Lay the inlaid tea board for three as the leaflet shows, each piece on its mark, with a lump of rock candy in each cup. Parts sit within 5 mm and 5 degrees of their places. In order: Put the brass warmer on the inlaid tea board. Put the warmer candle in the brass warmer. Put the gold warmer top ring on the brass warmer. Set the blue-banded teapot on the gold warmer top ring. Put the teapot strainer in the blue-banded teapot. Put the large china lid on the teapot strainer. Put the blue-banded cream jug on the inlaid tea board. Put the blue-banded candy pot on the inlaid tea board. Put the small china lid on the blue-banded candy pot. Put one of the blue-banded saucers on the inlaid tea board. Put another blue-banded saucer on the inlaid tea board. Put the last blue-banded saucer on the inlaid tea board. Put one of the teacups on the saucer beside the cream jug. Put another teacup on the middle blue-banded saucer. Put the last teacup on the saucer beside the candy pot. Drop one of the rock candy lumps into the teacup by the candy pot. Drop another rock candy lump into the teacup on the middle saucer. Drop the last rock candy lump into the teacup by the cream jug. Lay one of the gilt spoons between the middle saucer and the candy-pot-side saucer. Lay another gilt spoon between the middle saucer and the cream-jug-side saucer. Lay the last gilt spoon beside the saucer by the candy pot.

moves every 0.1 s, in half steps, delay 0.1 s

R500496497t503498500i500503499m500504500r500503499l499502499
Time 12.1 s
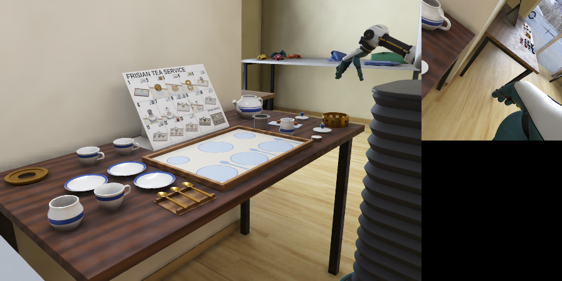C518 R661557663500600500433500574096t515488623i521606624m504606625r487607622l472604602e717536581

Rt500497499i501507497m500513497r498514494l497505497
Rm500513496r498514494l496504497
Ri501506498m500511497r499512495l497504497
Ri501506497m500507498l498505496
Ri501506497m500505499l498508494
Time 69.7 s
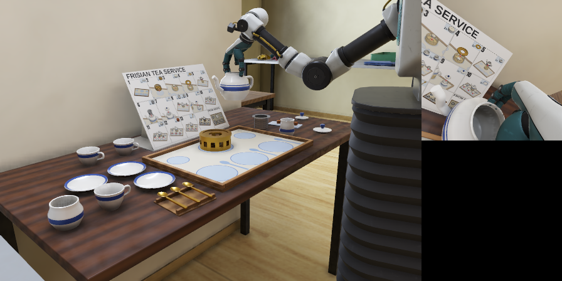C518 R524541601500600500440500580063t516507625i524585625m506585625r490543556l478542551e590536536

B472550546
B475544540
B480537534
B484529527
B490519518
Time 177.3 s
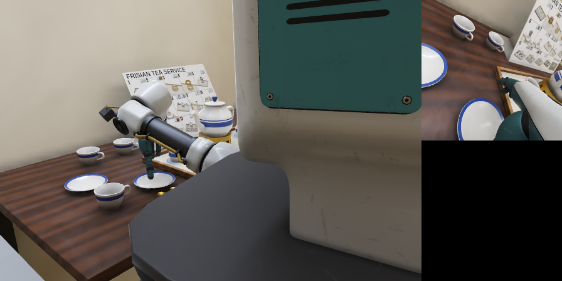C518 R459588465500600500478500598096t515486622i525633608m504627620r486625614l465618591e522560389

R500548497
R500536497
R500518497
hold
hold
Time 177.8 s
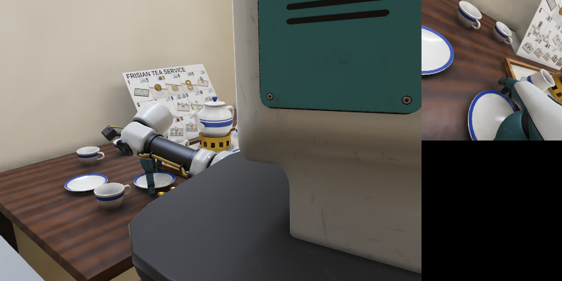C518 R459598465500600500478500598096t515486622i525633608m504627620r486625614l465618591e524561388

hold
Rt500504501m500494502r501495503
Rt497502500
Rt496513503m500494502r501495503
Rt496511503m500494502r500495503
Rt500510503m500494502r500495503
Rt501510502m500494502r500495502
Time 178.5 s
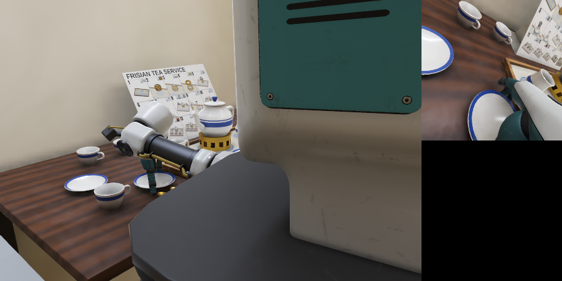C518 R459598465500600500478500598096t512493624i525633608m504620622r487620618l465618591e524562388

Rt498512502
Rt495512502r501495502
Rm501494502
Rt497511502r501494502
Rt500511502
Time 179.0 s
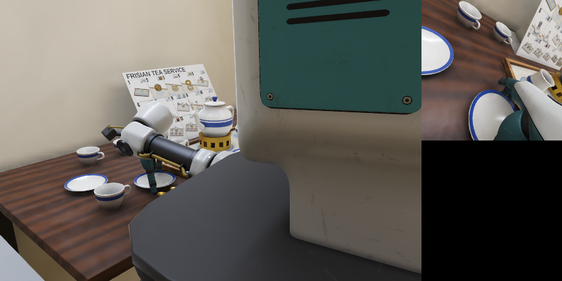C518 R459598465500600500478500598096t509498625i525633608m504618623r487617619l465618591e524561388

Rt503511502m500494502
hold
R500488497
R500470497
R508448500
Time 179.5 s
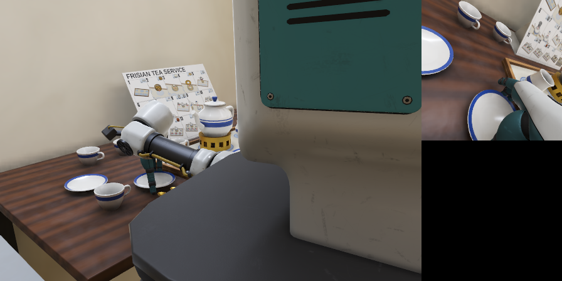C518 R459597465500600500478500598096t512498625i525633608m504618623r487616619l465618591e524561388

R525434506500498500500
R553440515500496500500
R586462523500494500500
R607484531500492500500
R618494534500492500500
